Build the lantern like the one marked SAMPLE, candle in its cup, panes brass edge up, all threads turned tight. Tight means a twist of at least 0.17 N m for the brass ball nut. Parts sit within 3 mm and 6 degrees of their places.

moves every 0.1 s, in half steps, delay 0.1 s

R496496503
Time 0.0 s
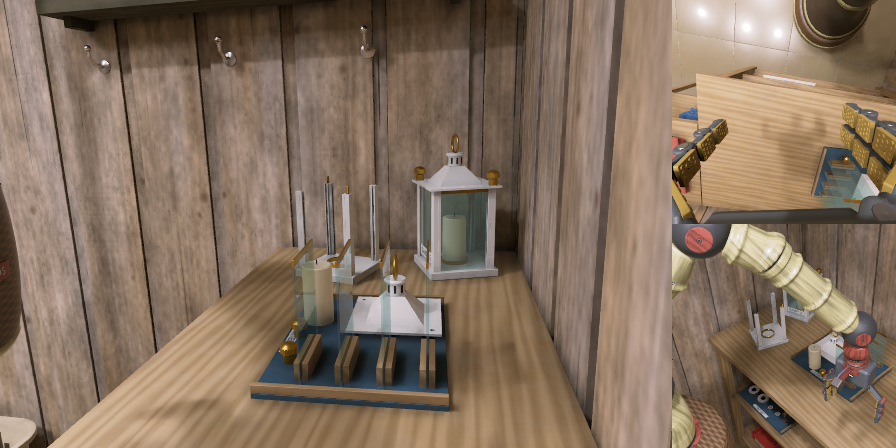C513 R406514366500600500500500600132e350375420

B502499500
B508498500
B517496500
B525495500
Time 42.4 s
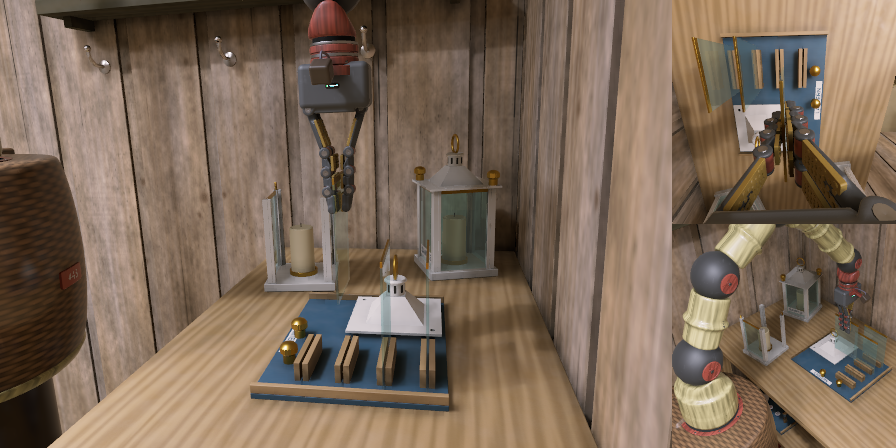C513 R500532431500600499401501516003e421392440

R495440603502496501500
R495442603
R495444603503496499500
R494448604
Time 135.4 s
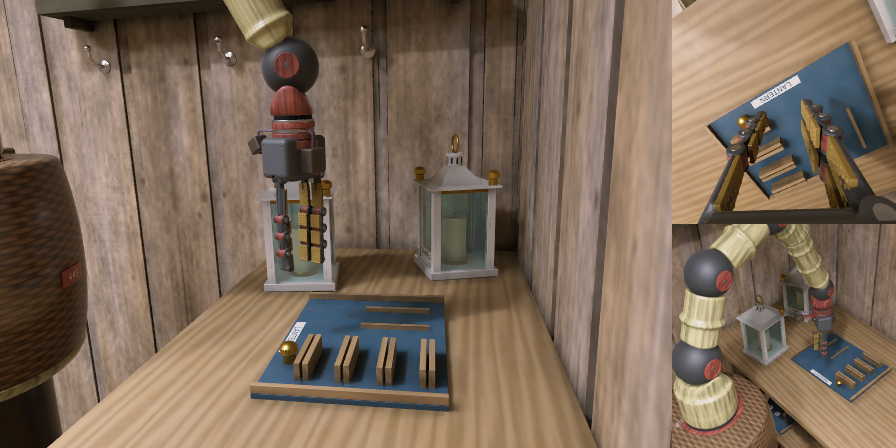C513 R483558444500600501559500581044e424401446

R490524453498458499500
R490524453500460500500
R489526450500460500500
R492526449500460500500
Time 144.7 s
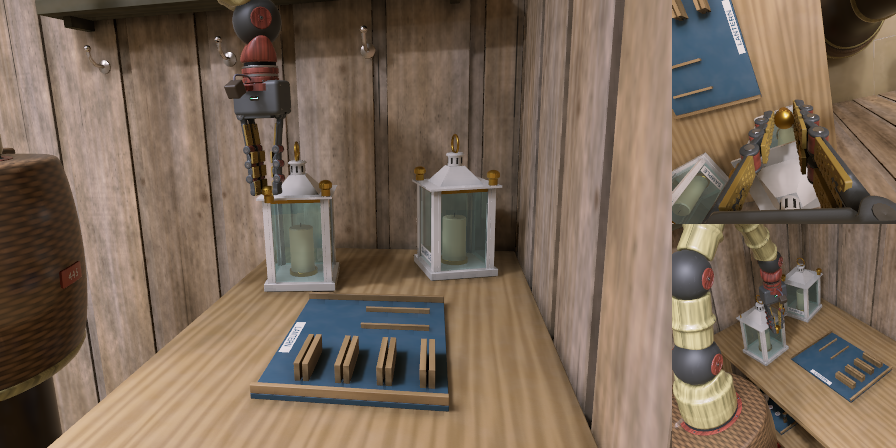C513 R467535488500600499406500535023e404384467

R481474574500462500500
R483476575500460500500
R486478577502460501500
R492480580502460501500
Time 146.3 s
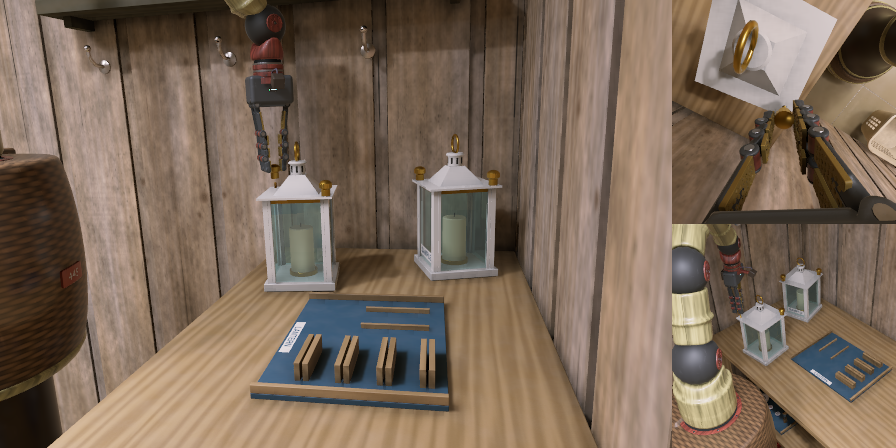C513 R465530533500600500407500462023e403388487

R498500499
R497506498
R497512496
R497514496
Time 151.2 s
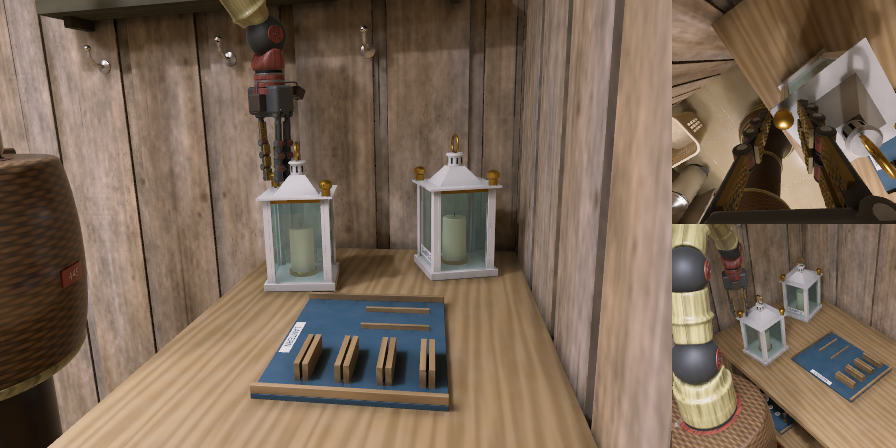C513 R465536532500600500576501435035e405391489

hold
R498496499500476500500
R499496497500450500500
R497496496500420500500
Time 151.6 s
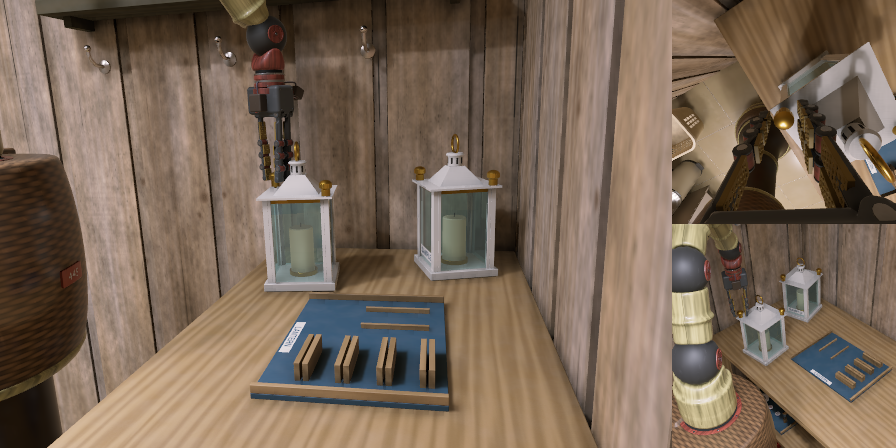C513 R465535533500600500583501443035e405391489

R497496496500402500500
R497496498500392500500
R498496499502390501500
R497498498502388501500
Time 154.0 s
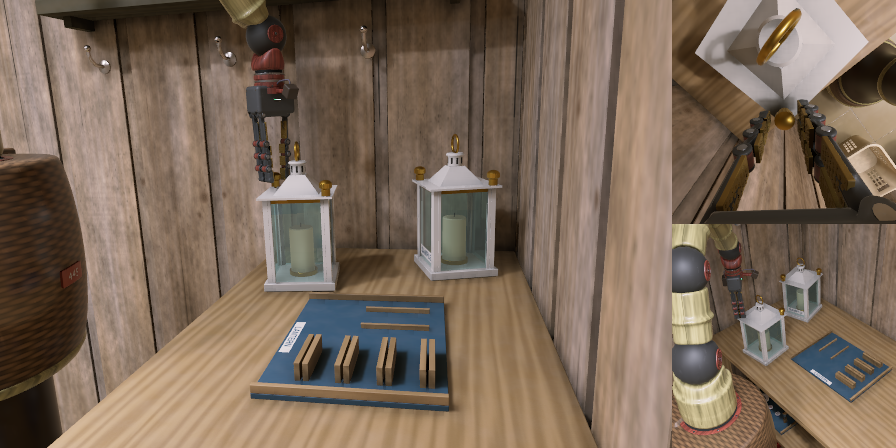C513 R465535532500600500430500428035e405391489

R497496498500388500500
R499496497500388500500
R497498498500392500481
R497496498500416500500
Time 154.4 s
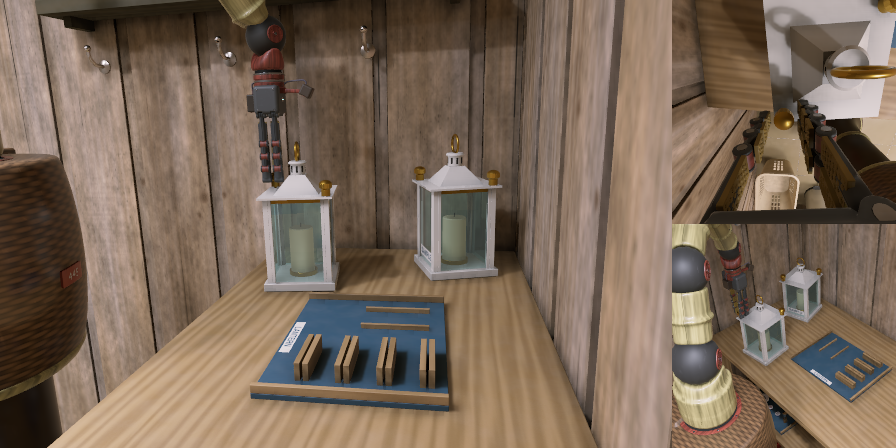C513 R465535533500600500500500400035e405391489

R497496498500444500500
R499496497500472500500
Re512500507
hold
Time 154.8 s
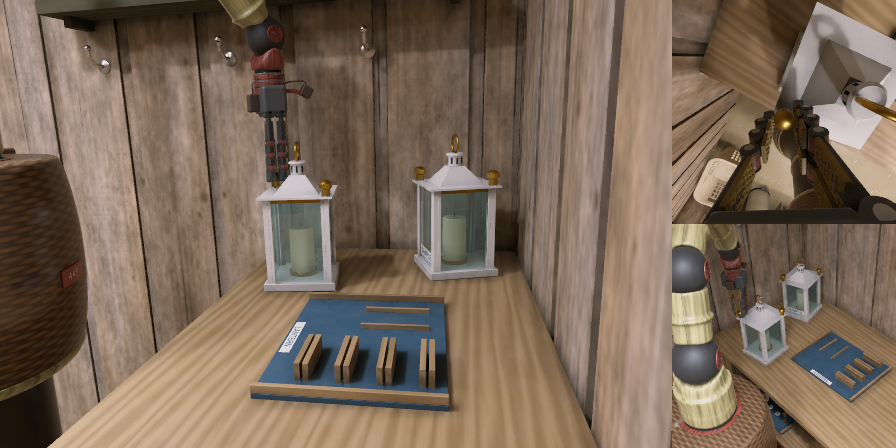C513 R465535533500600500535500406023e405391489

hold
hold
R497496496500500500490
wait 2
R497496496500522500500
R497496496500550500500
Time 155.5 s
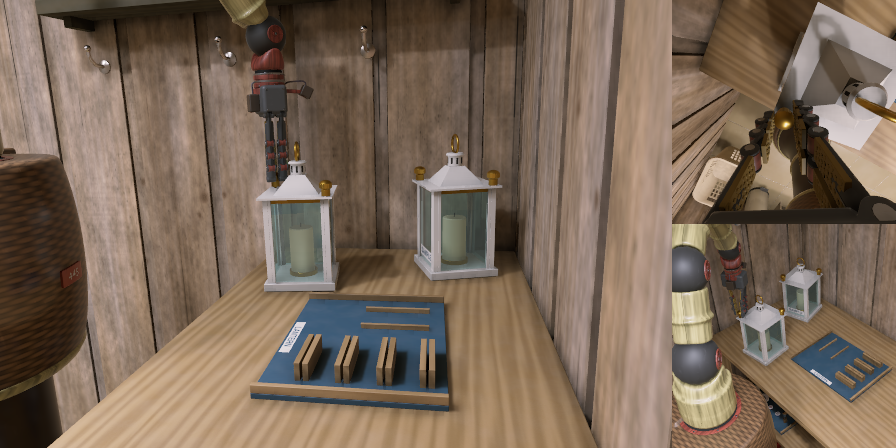C513 R465535533500600500535500406023e405391489

R497496496501580498500
R497496496501600498500
R497496496500610500500
R497496496500612500500
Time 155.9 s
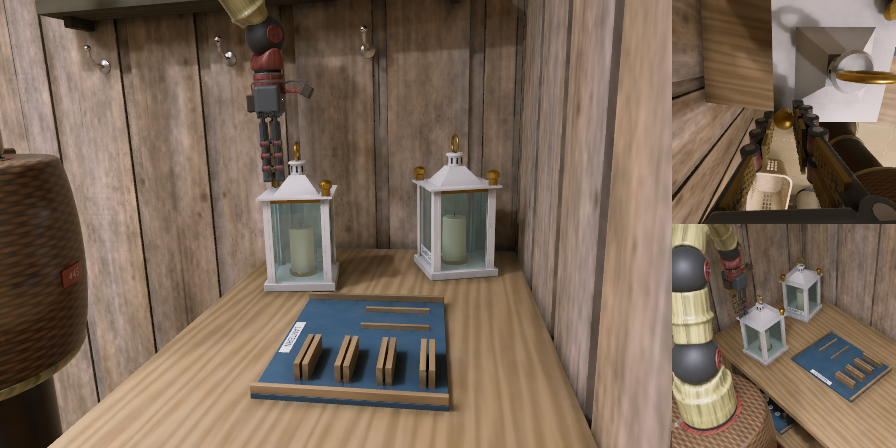C513 R465535533501600500488500401023e405391489

R497496496500612500500
R497496496500612500500
R497496498500612500500
R497496498500612500500
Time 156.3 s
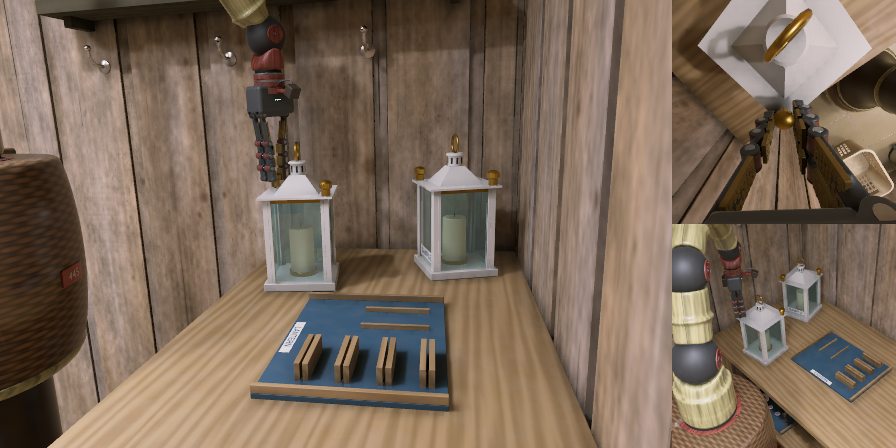C513 R465535532500600500422500438023e405391489

R498496499500612500500
R498496499500612500500
R498496499498612499500
R498496499498612499500
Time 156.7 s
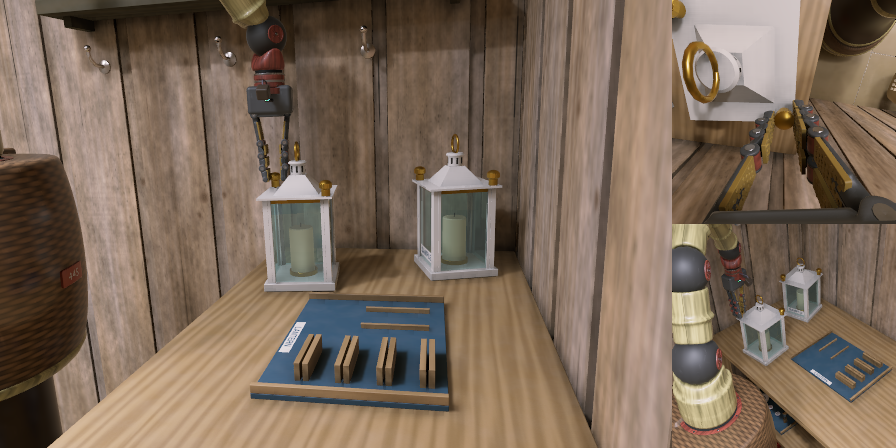C513 R465536532500600500401500510023e405391489

R498496499500612500500
R499496497501612498500
R499496497501612498500
R499496497499612497500
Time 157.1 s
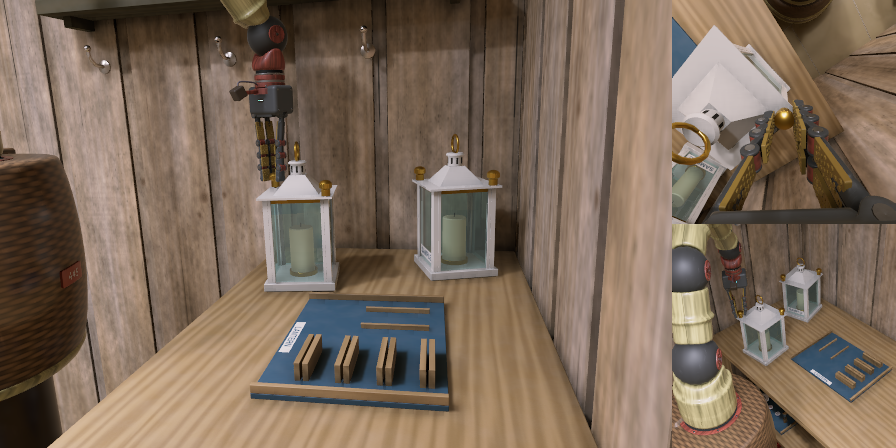C513 R465536532499600499436500577023e406391489

R498496499499612497500
R498496499499612497500
R499496497500612500500
R499496497500612500500
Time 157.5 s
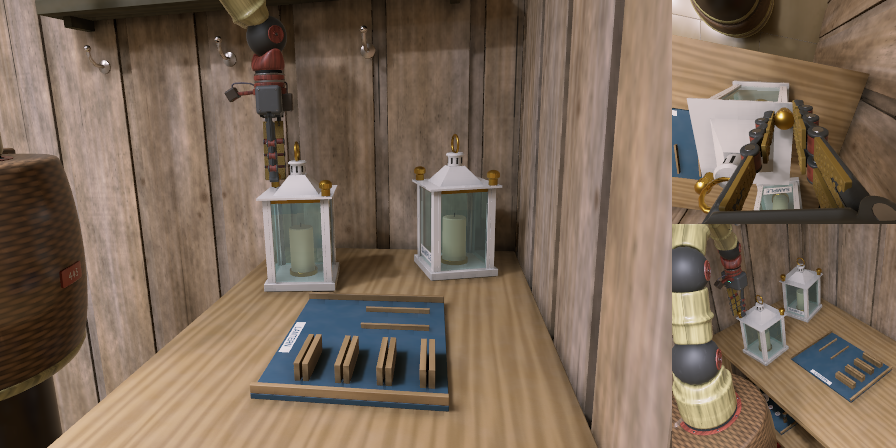C513 R465536533500600500508500600023e406391489

R499496497500612500500
R499496497499610497500
R499496497499610497500
R499496497498612499500
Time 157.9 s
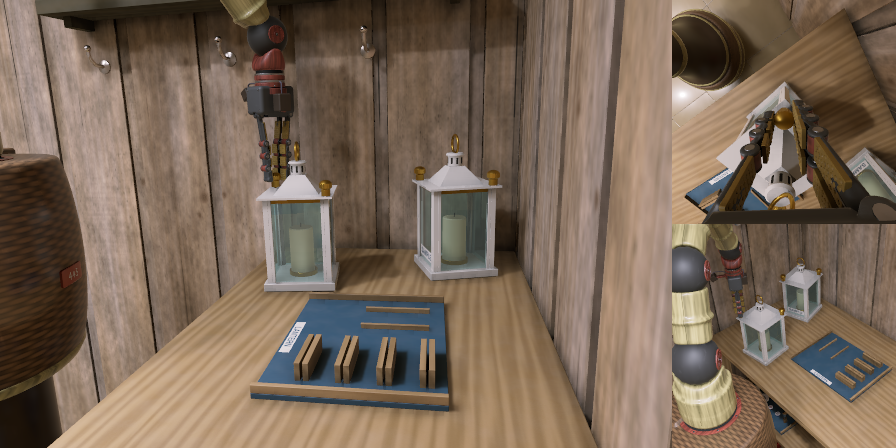C513 R465536533499600500575500566023e406391489

R499496497500612500500
R499496497501612498500
R499494497499612497500
R499494497498608499511
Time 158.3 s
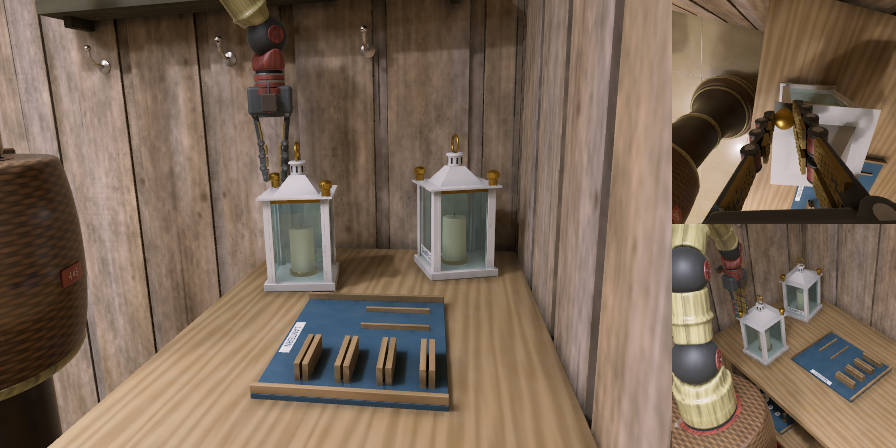C513 R465536533499600501600501495023e406391489

R499496497500584500500
R499496497501558498500
R497496496499530497500
hold
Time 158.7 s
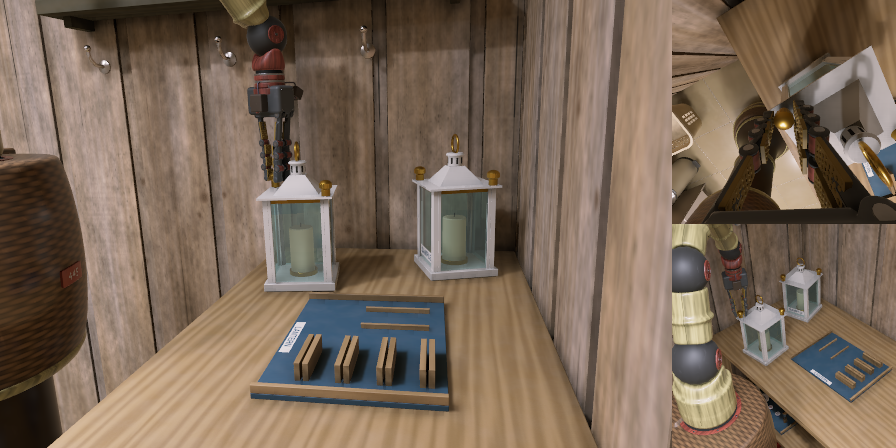C513 R465535533500600501579501439027e406391488

hold
hold
hold
hold
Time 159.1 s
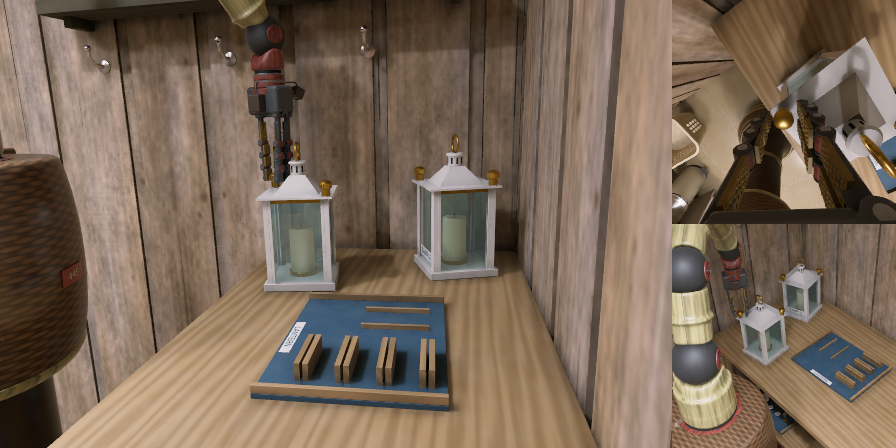C513 R465536533500600500576500435034e405391489

hold
R498496499500476500500
R498496499502450501500
R498496499502420501500
R497496496500402500500
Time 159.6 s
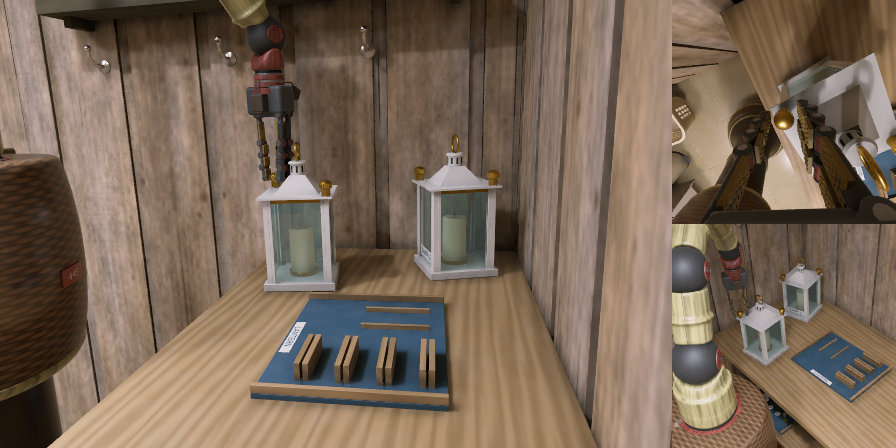C513 R465536533500600501589500454034e405391489

R497496496500392500500
R497496496500388500500
R497496498500388500500
R497496498500388500500
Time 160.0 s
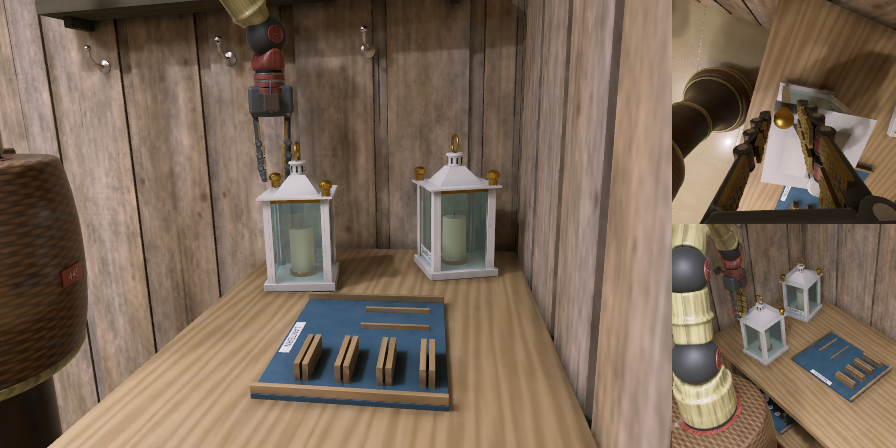C513 R465536532500600500596500527034e405391489

R498496499500388500500
R499498497500388500500
R499498497500388500500
R497496496500390500500
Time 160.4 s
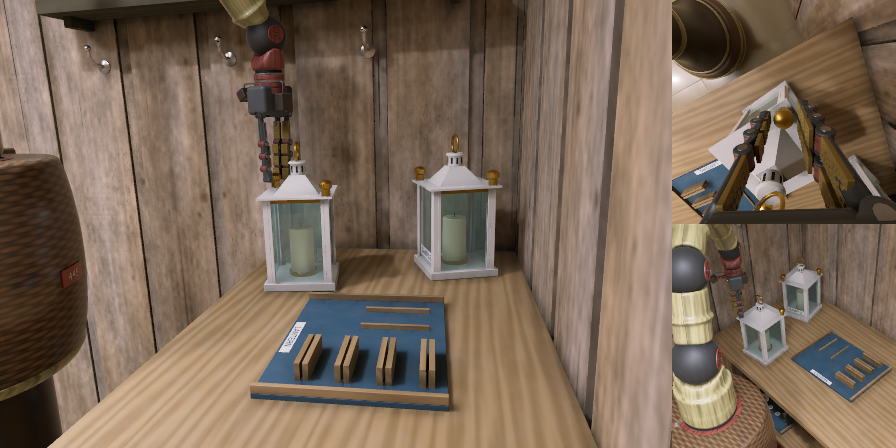C513 R465536533500600500550500586034e405391489

R497496498500390500500
R497496498500388500500
R497496498499388502500
R499496497499388502500
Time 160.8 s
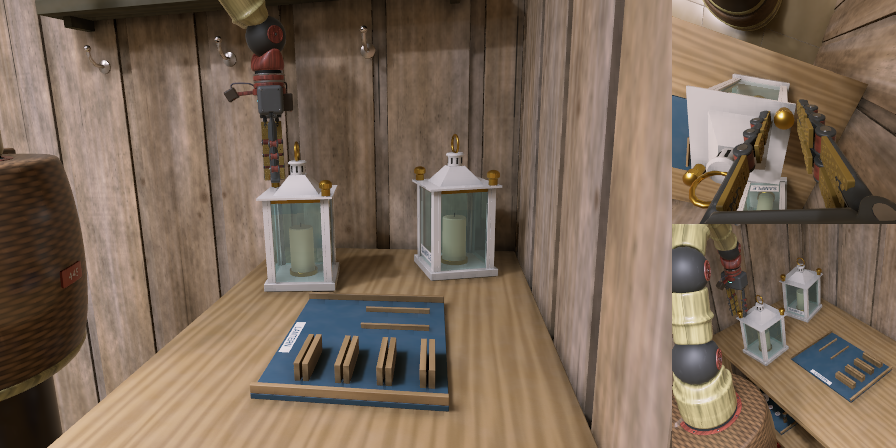C513 R465536533500600500476500597034e405391489

R499496497500388500500
R499496497502388501500
R497496498502388501500
R497496498500388500500
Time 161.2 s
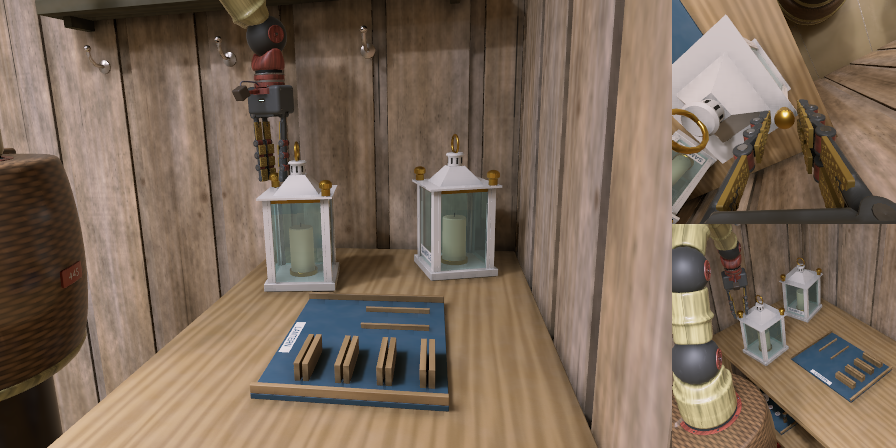C513 R465535533500600500415500552034e405391489

R497498498500390500500
R498496499500390500500
R499496497500388500500
R499496497500388500500
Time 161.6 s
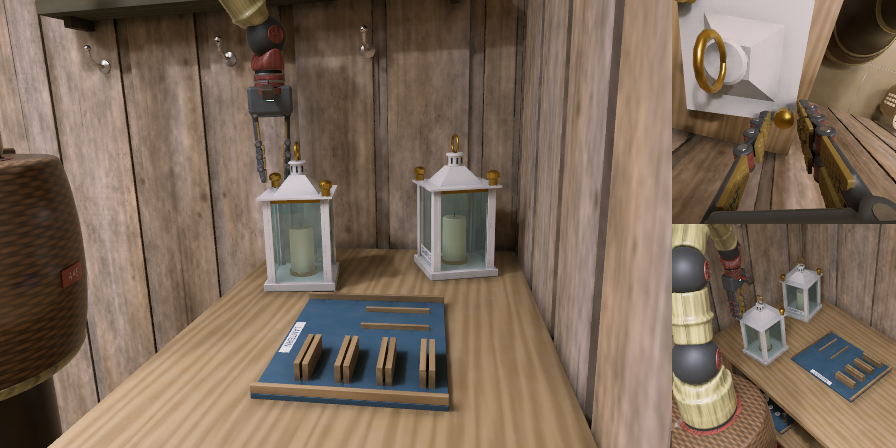C513 R465536533500600499402500479034e405391489

R497496496500388500500
R497496498502388501500
R497496498502388501500
R497498496500388500500
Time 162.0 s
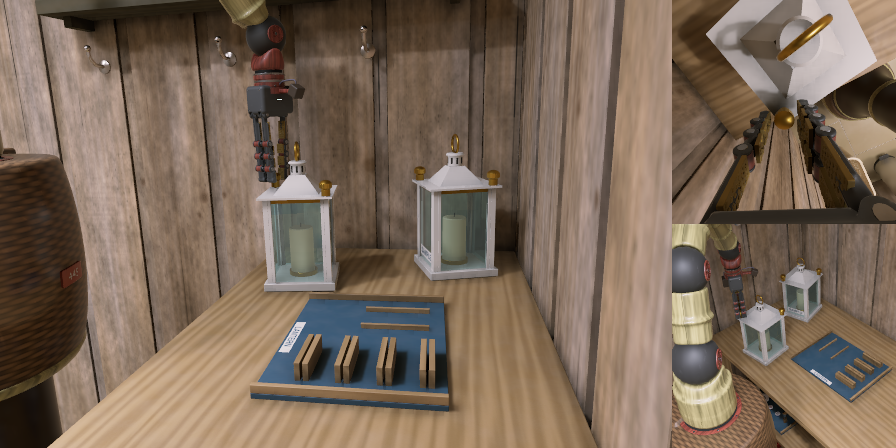C513 R465535533500600500446500416034e405391489

R497498496500390500500
R497496498500394500482
R498496499502416501500
R498496499502442501500
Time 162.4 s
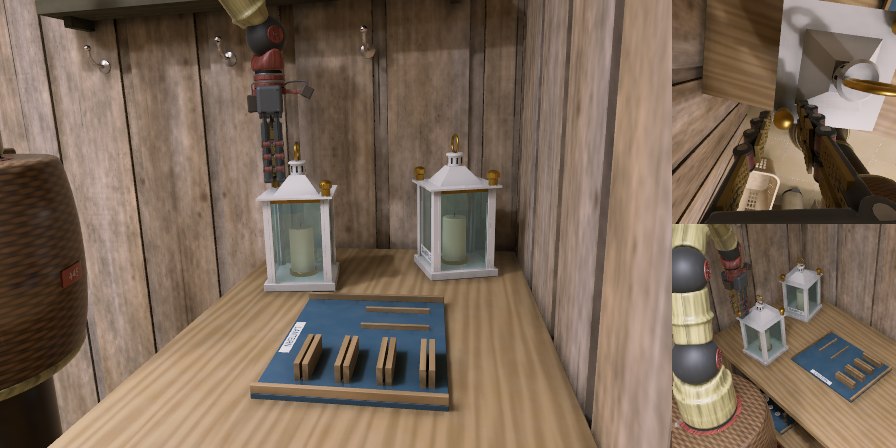C513 R465536532500600500517500401034e405391489

R497496496500470500500
hold
R497496496
Re512498507
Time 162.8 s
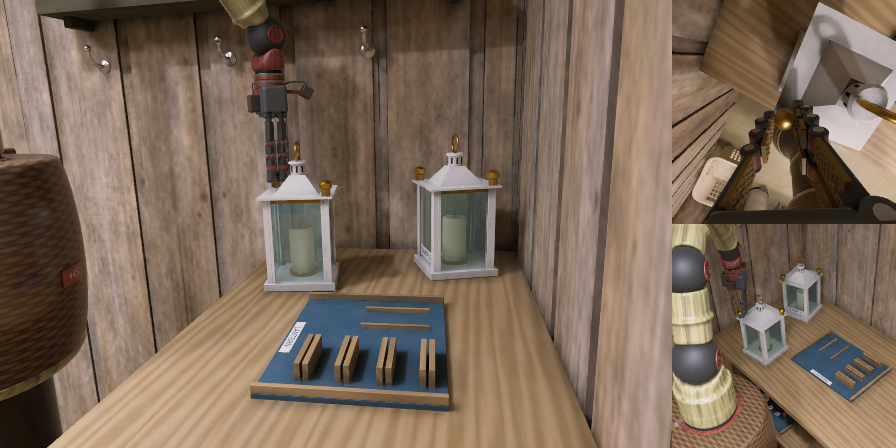C513 R465536533500600500535500406023e405391489

hold
R497496496500500500490
hold
hold
R497496496500524500500
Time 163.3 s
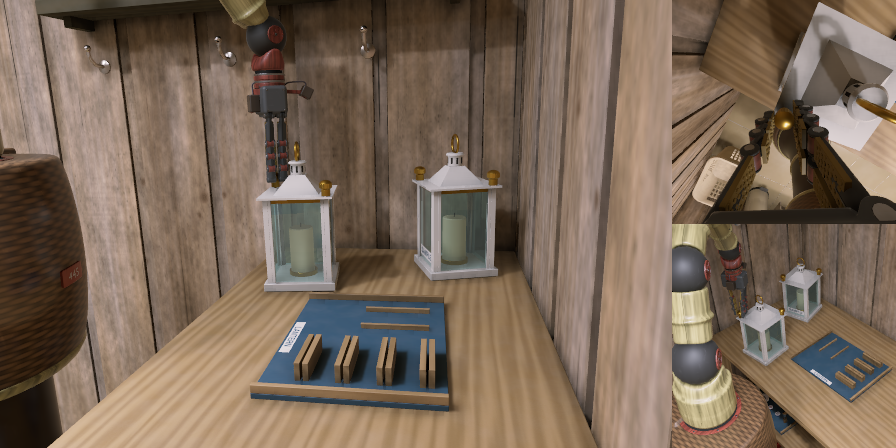C513 R465536533500600500535500406023e406391489

R497496496500550500500
R497496496501580498500
R497496496501600498500
R497496496500610500500
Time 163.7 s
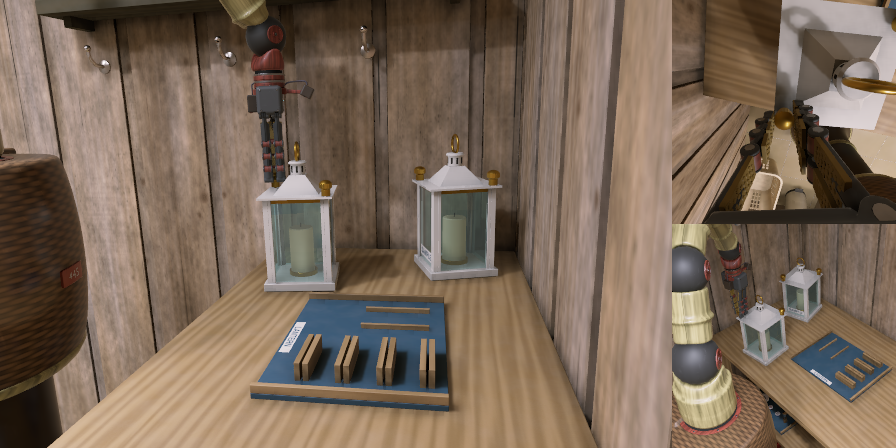C513 R465536533500600500498500400023e405391489

R497496496500612500500
R497496496500614500500
R497496498500614500500
R497496498500612500500
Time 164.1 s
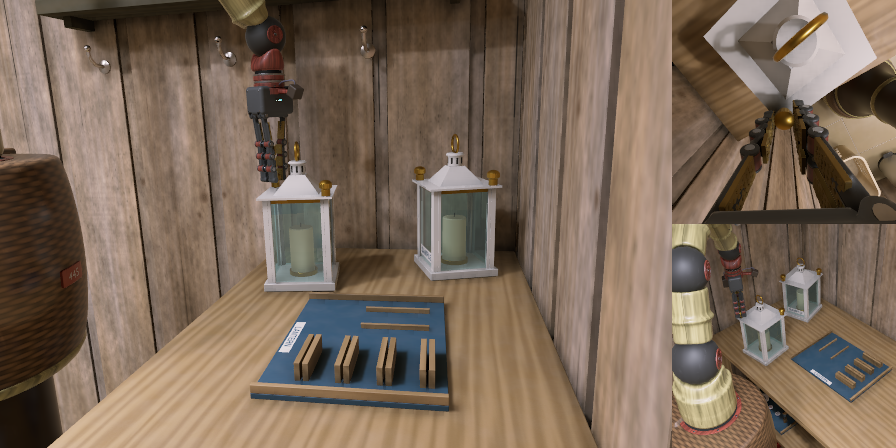C513 R465536532500600500428500431023e405391489

R497496498500612500500
R497494498500612500500
R498494499500612500500
R498494499500612500500
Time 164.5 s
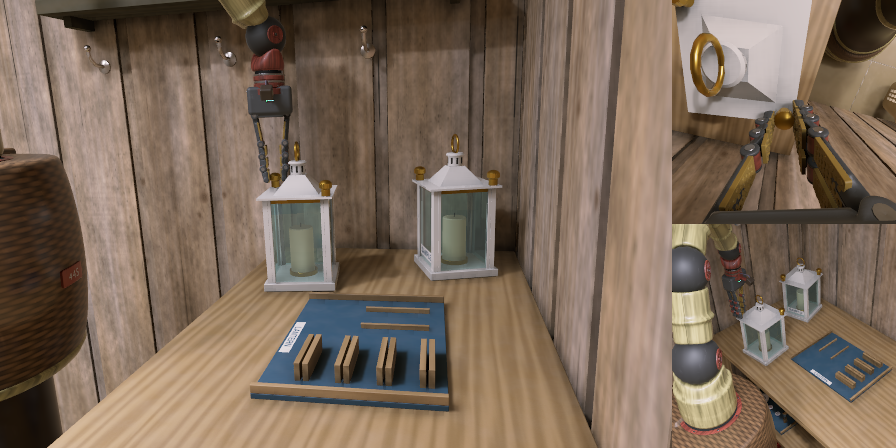C513 R465536532500600500400500501023e405391489

R498494499500612500500
R498494499500612500500
R498494499500612500500
R498494499498612499500
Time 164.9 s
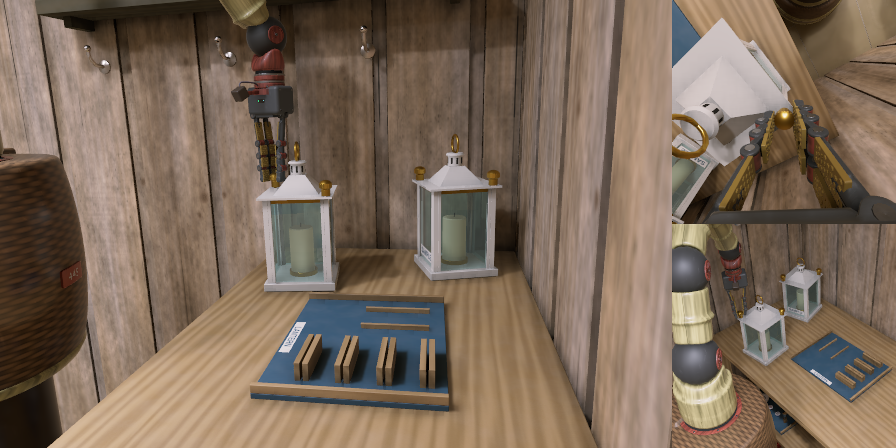C513 R465536532499600500429500570023e406391489

R498494499498610499500
R498494499499610497500
R499494497501612498500
R499494497501612498500
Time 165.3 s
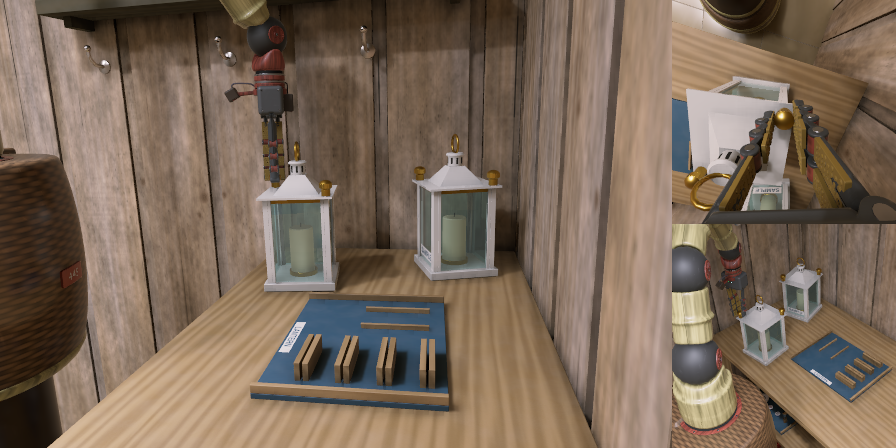C513 R465536532499600500498500600023e406391489

R499494497500612500500
R499494497500612500500
R499494497498612499500
R499494497498612499500
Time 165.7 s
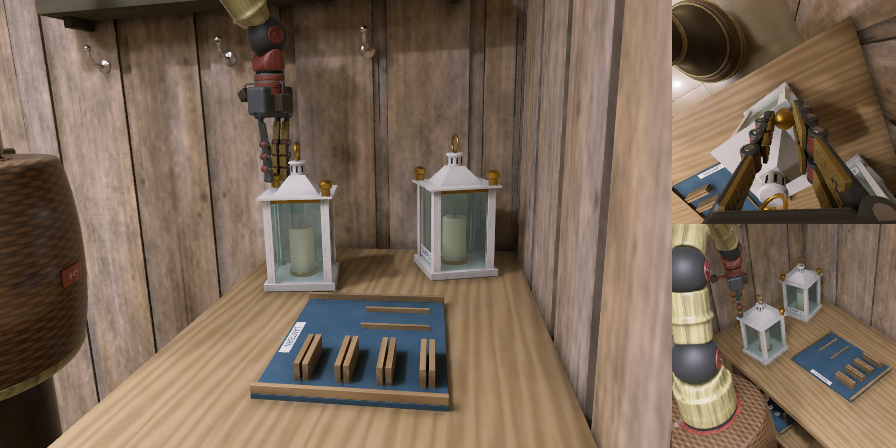C513 R465536533499600500568500573023e406391489

R499494497498612499500
R499494497501612498500
R499494497499612497500
R499494497498612499500
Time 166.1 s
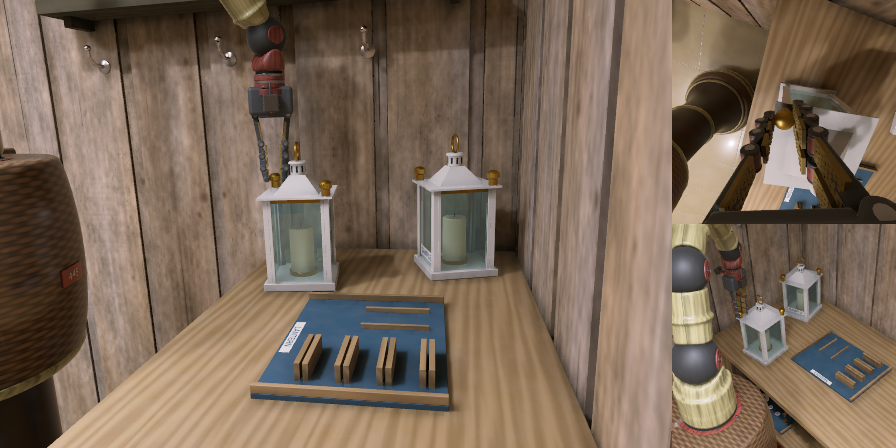C513 R465536533499600501600501504023e406391489

R499494497498606499511
R499494497501584498500
R497494496501558498500
R497494496500530500500
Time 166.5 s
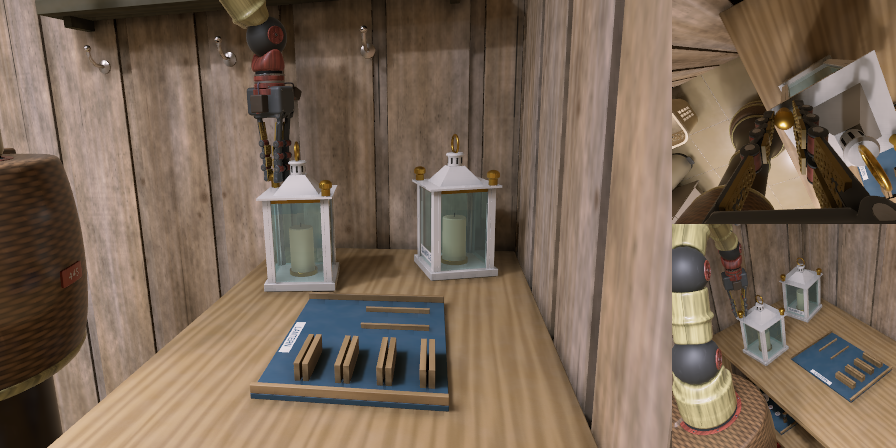C513 R465536533500600501582501442024e406391489

hold
hold
hold
hold
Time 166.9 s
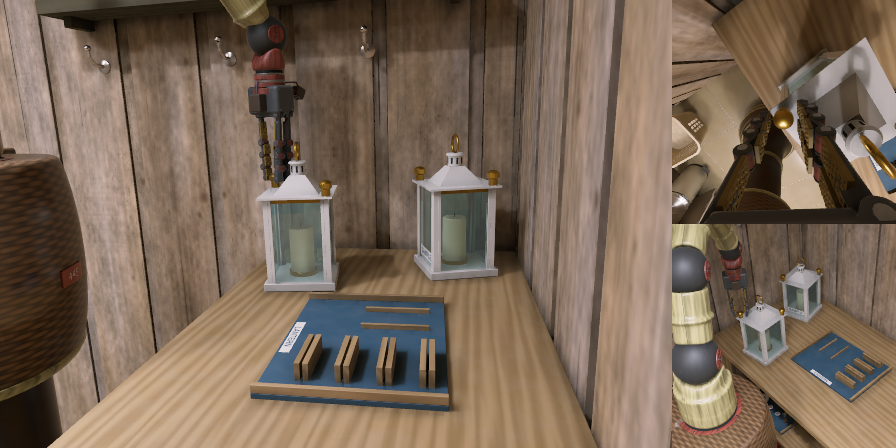C513 R465536533500600501576501435034e405391489

hold
hold
R499498497500476500500
R499498497500450500500
R498496499500422500500
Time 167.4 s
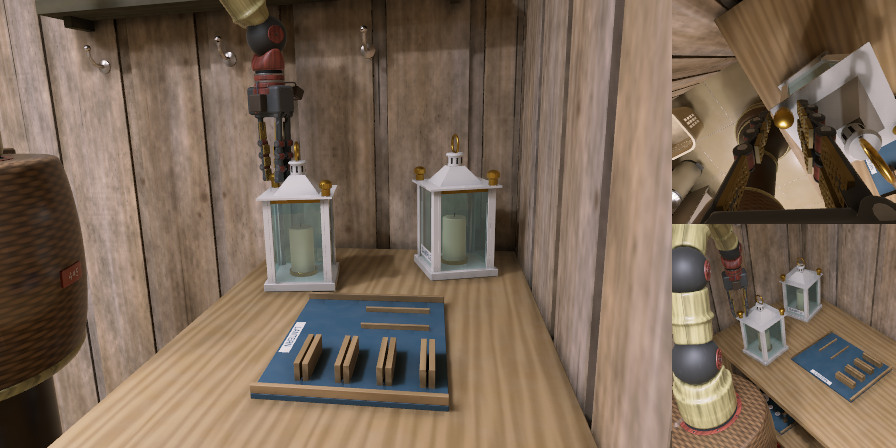C513 R465536533499600500583501444034e405391489

R497496498501402498500
R497496498501390498500
R497496496500388500500
R497496496499390502500
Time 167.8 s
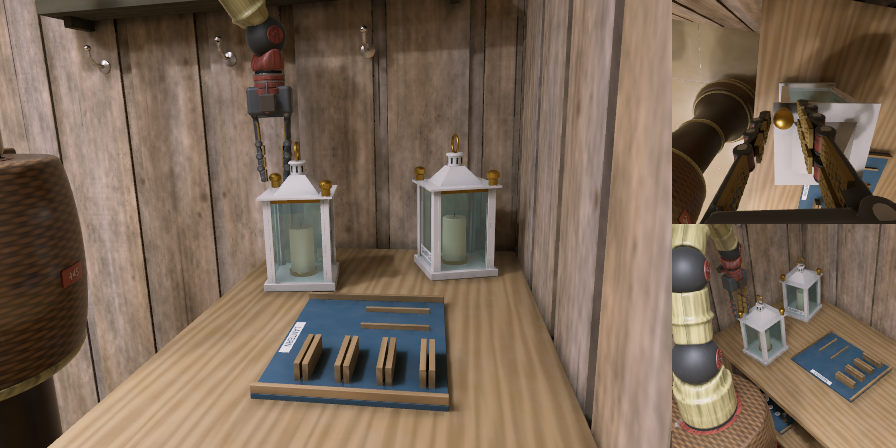C513 R465536533500600500600500508034e405391489

R497496496500390500500
R498498499502388501500
R498496499502388501500
R497496498500388500500
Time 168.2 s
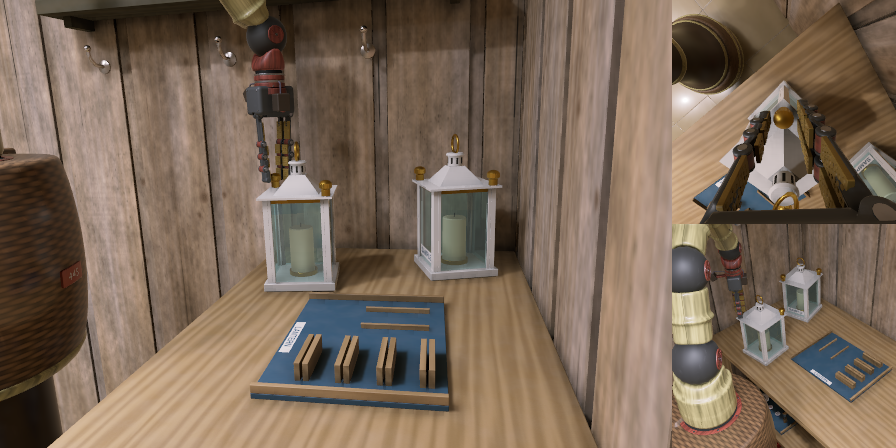C513 R465536533499600500566500575034e405391489

R497496496500388500500
R497496496500388500500
R499496497500388500500
R498496499500388500500
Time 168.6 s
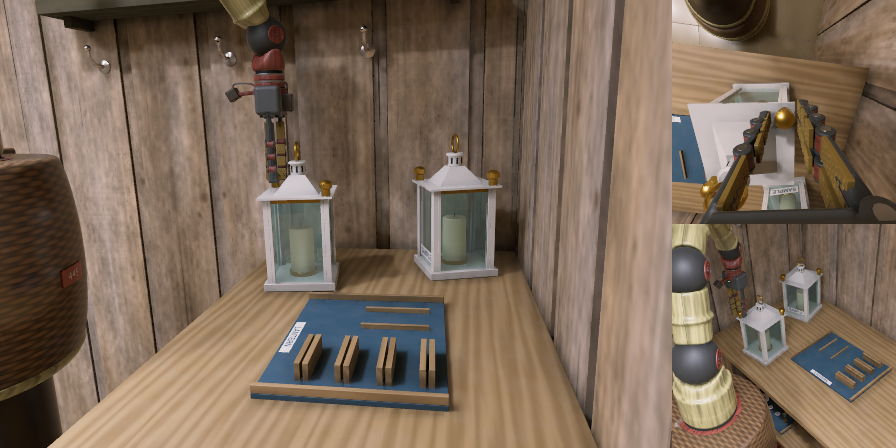C513 R465536532500600500495500600034e405391489

R497496498500388500500
R497496498500390500500
R497496496500390500500
R499498497500388500500
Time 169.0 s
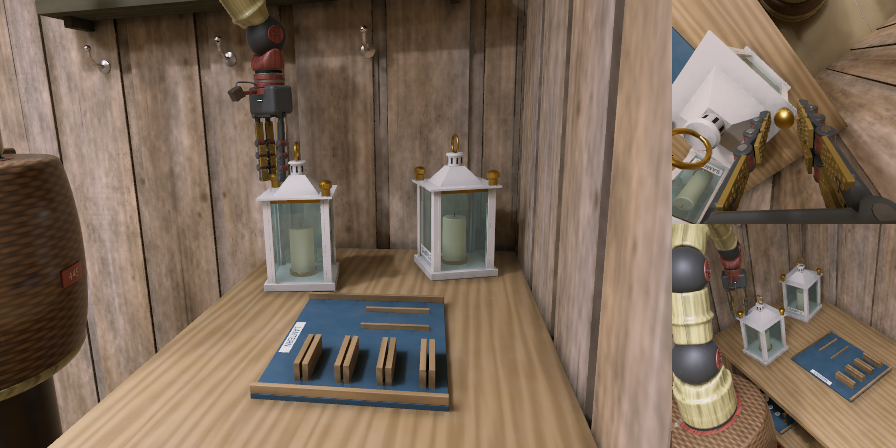C513 R465536533500600499427500568034e405391489

R499498497500388500500
R498496499500388500500
R497496498500388500500
R497496498500388500500
